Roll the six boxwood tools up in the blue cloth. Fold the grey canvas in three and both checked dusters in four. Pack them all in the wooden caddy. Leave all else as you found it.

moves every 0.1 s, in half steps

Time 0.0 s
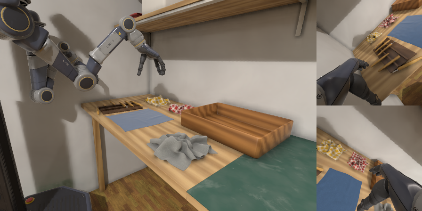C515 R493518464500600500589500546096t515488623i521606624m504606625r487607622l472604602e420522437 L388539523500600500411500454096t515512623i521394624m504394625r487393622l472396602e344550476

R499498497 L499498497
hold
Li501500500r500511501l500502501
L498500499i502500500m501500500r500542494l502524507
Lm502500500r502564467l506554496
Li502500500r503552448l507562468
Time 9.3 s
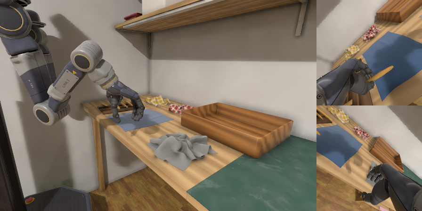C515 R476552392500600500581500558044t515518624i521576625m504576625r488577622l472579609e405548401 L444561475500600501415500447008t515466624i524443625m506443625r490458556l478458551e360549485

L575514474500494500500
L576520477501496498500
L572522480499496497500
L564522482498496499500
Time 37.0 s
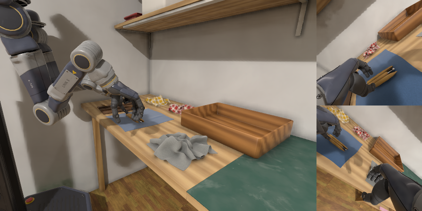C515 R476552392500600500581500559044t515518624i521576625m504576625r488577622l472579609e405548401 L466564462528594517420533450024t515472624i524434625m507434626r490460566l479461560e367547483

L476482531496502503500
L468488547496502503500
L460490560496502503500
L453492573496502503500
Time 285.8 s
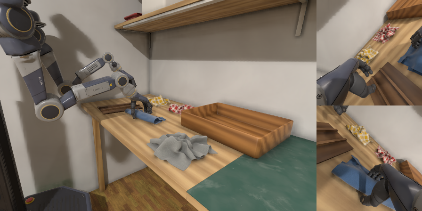C515 R479574470504600504572494569063t515507625i521585625m504586626r487587622l472589609e398547407 L454552525500600500406500466030t515476624i524431626m507431625r490460566l478461559e369544495

Ri500501501
hold
Rt500503500i500495501m500496500r500497500l500496500
Rt500511500i500488500m500488500r500489500l500488500
Rt500511500m500488500r500488500l500488500
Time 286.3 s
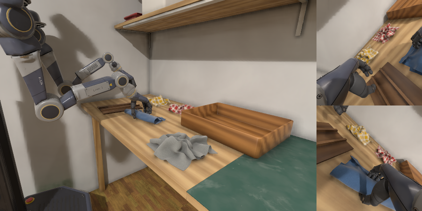C515 R479574470504600504572494569054t515511625i521580626m504580626r487580622l473581609e398547407 L454552525500600500406500466030t515476624i524431626m507431625r490460566l478461559e369544495

Rt500511500i500488500m500487500r500488500l500489500
Rt500499500m500499500r500492500l500496500
Rt500504499i500497499m500497498r500496500l500497500
Rt500511498i500494498m500496498r500496500l500496500
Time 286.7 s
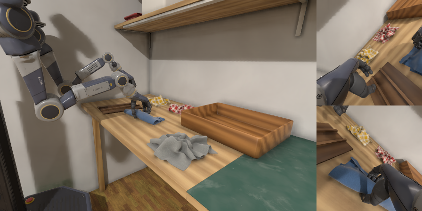C515 R479574470504600504572494569046t515514624i521573625m504575625r487571622l473574609e398547407 L454552525501600500406500466030t515476624i524431626m507431625r490460566l478461559e369544495

Rt501516498i500494499m500494499
hold
Rt500510499i500493500m500496500r500497500l500498500
Ri500492499m500495500r500496500l500497500
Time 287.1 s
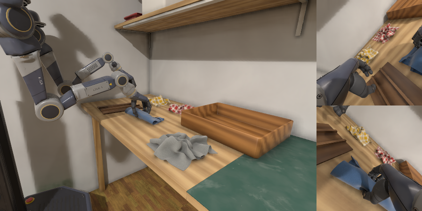C515 R479574470505600505572493569034t516523624i521571625m504572625r487568622l473570609e398547407 L454552525501600500406500466030t515476624i524431626m507431625r490460566l478461559e369544495

Rt500504499i500494499r500496500l500496500
Rr500496499
Rl500498500
hold
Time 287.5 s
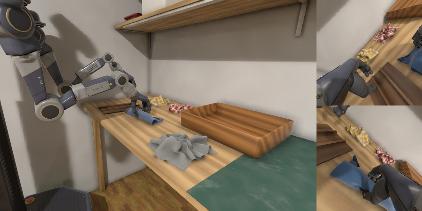C515 R479573471505600505572493569032t516523624i521569625m504570625r487565622l473566609e398547407 L454552525501600500406500466030t515476624i524431626m507431625r490460566l478461559e369544495

Ri500496500r500498500l500499500
hold
Rm500497500
Rt500505500r500498500
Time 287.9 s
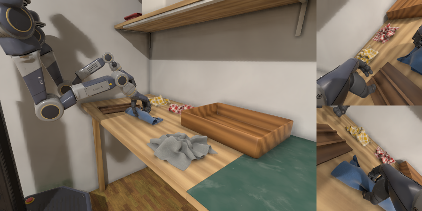C515 R479573471505600505572493569032t516523623i521569625m504570625r487565622l473566609e398547407 L454552525501600500406500466030t515476624i524431626m507431625r490460566l478461559e369544495

Ri500495500l500499500
Ri500495499
Rt500506499m500496499r500498500l500499500
Ri500494499r500497499l500499500
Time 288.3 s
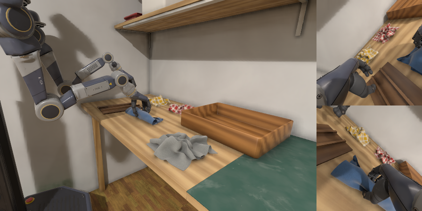C515 R479573471505600505572493569030t515523624i521568625m504568625r487564622l473565609e398547407 L454552525501600500406500466030t515476624i524431626m507431625r490460566l478461559e369544495

hold
hold
Rt500505500m500497500
Rl500499500
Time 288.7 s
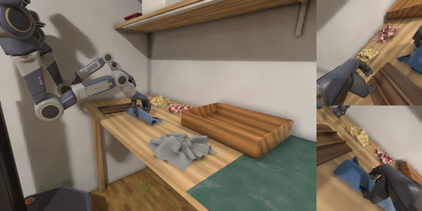C515 R479573471505600505572493569027t515525624i521566625m504567625r487562621l473564609e398547408 L454552525501600500406500466030t515476624i524431626m507431625r490460566l478461559e369544495

hold
R497512496t500506499i499496499m500496499l500499500
R499510497t500506499i499495499l500499500
R499508497t500506499l500499500
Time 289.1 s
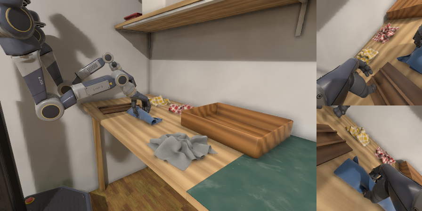C515 R479573471504600504572494569023t515527624i521565625m504565625r487562621l473563609e398547408 L454552525500600500406500466030t515476624i524431626m507431625r490460566l478461559e369544495

R499504497t500506499l500499500
R499498497m500498500l500499500
R499496497t500506499i500495499
R501492498m500497500l500499500e498496513
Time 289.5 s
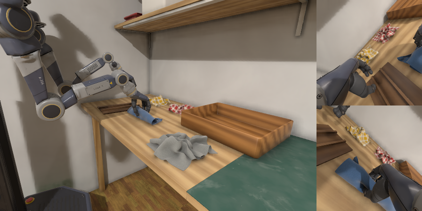C515 R479572470504600504572495569021t515528624i521564625m504564625r487562621l473562609e398547408 L454552525500600500406500466030t515476624i524431626m507431625r490460566l478461559e369544495

R501488498500502500500t501507498i500494499m501496499l500499500
R500484500499502502500t501509498i500494499l500498500
R502482501t501509498i500494499m500496499
R504480502497502501500t500509498i500494498m500496499
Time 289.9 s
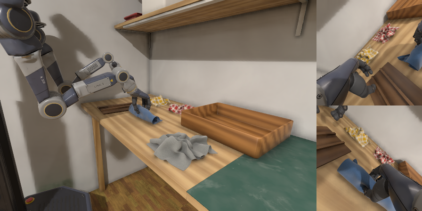C515 R479570471503600503573496568016t516531623i521561625m504563625r487562621l473560609e399546411 L454552525500600500406500466030t515476624i524431626m507431625r490460566l478461559e369544495

R503480499496502503500t500510498i500493498r500499500l500499500
R502478501m500496499l500498500
R502480501497502501500m500496499
R502484501496502503500t501511497i500493498m500495499r501499500l500498500
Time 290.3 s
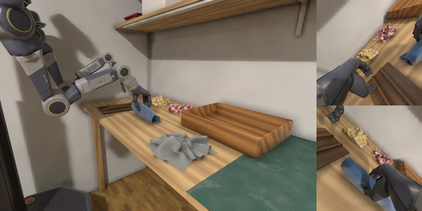C515 R480565471501600500574499567014t516532624i521560625m504561625r487561621l472559609e400544414 L454552525500600500406500466030t515476624i524431626m507431625r490460566l478461559e369544495

R502488501i500492498l500498500
R500492500
Ri499492498r500499500
Rt500512497m500495499
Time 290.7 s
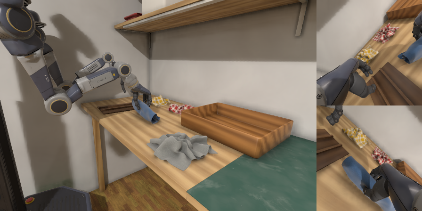C515 R481564471500600500574500567014t516531624i521560625m504560625r488560621l472557610e401543416 L454552525500600500406500466030t515476624i524431626m507431625r490460566l478461559e369544495

Ri499492498l500499500
Rt500513496r500499500l500498500
Rt500514496i500491497m501495498
Rl500498499
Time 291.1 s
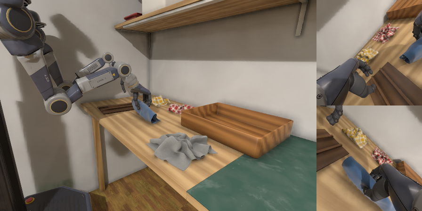C515 R481564471500600500574500567014t516531624i521560625m504559626r488559621l472556610e401543416 L454552525500600500406500466030t515476624i524431626m507431625r490460566l478461559e369544495

R499500497r500499500
hold
R499498497
Rt501513496i499492498r500499500
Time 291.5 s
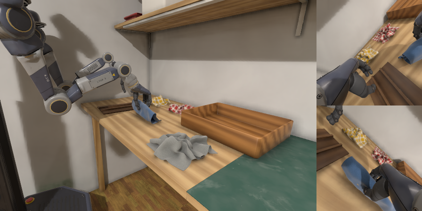C515 R481564471500600500574500567013t515531624i522559625m504559625r488558621l472555609e401543416 L454552525500600500406500466030t515476624i524431626m507431625r490460566l478461559e369544495

Rt501511497i499493498
hold
Rl501499500
Rm500496499
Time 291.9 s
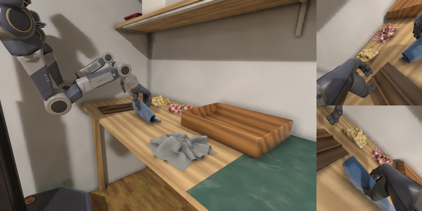C515 R481564471500600500574500567012t515532624i521559626m504559625r488558621l472555609e401543416 L454552525500600500406500466030t515476624i524431626m507431625r490460566l478461559e369544495

Rt501511497
Rt501510498
Rt501511497
Ri500492498m500496498
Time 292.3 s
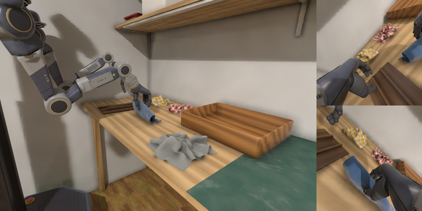C515 R481564471500600500574500567012t515532624i521559625m504558626r488558621l473554609e401543416 L454552525500600500406500466030t515476624i524431626m507431625r490460566l478461559e369544495

Rt501512497m500495498r500499500l500499500
Rt501513496i499491497
Ri499491497
Rt501515496i499490497m500494498l500499500
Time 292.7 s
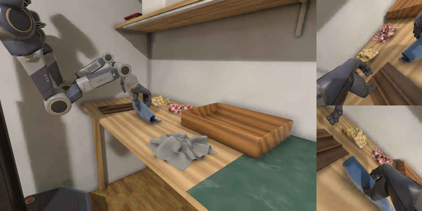C515 R481564471500600500574500567012t515532624i521558626m504558626r488557621l473554609e401543416 L454552525500600500406500466030t515476624i524431626m507431625r490460566l478461559e369544495

Rt501516495r500499500
hold
Ri499490497l500499500
Rr500499499
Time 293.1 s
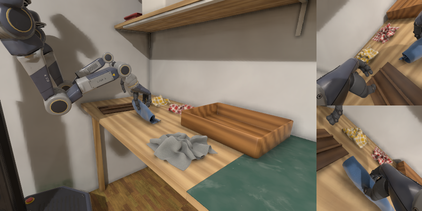C515 R481564471500600500574500567011t515532624i521558626m504557626r488556621l473553609e401543416 L454552525500600500406500466030t515476624i524431626m507431625r490460566l478461559e369544495

Ri499489496l500499500
hold
hold
Rt501514496i500491497r500501500
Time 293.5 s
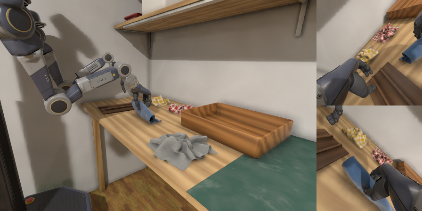C515 R481564471500600500574500567011t515532624i521558626m504557626r488556621l473552609e401543416 L454552525500600500406500466030t515476624i524431626m507431625r490460566l478461559e369544495

hold
hold
Rt501513496i499492497
hold
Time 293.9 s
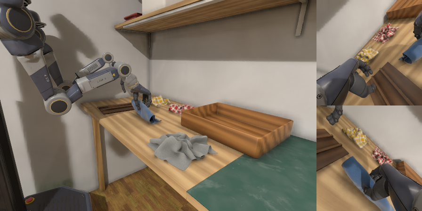C515 R481564471500600500574500567011t515532625i521558626m504557626r488557621l473552609e401543416 L454552525500600500406500466030t515476624i524431626m507431625r490460566l478461559e369544495

Rr500501500
hold
Rt501512497
Rt501509498i500494498m500496499r500501501
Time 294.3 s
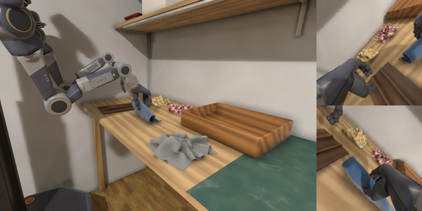C515 R481564471500600500574500567011t515531625i521558626m504557626r488558621l473552609e401543416 L454552525500600500406500466030t515476624i524431626m507431625r490460566l478461559e369544495

Ri500493498
Rt501510497
Rt501511497i499493498m501496498r500499500l500499500
Rt501512497m501495498
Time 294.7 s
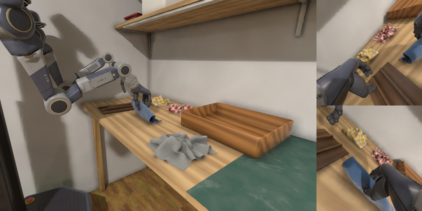C515 R481564471500600500574500567011t515531625i521557626m504557626r488558622l473552609e401543416 L454552525500600500406500466030t515476624i524431626m507431625r490460566l478461559e369544495

Ri499492498
Rt501513497r500499500
Rt500510497i500493498m500496498
Rt501511497l500499500
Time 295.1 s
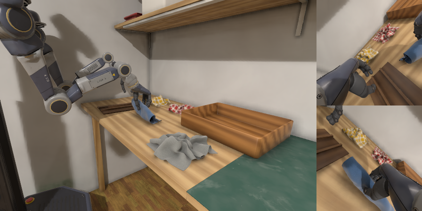C515 R481564471500600500574500567011t515531625i522557626m504556626r488557622l473552609e401543416 L454552525500600500406500466030t515476624i524431626m507431625r490460566l478461559e369544495

Rt501512497i499492497m500495498
Rt501511497
Rt501513497r500499500
Rt501514496
